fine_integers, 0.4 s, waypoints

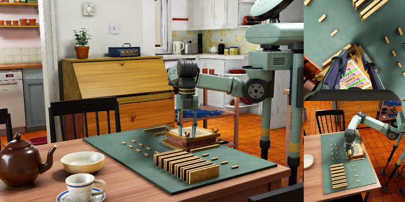R 612 239 842, 0 0 -100, 97 -24 0, 38. Base. Camera 946 1600 1199, -14 -98 -16, -99 15 -2
61226,23892,84175,24723,19370,36,3811,0,0,0

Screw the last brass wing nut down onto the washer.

61237,23905,84226,24694,19416,77,2115,3,3,2
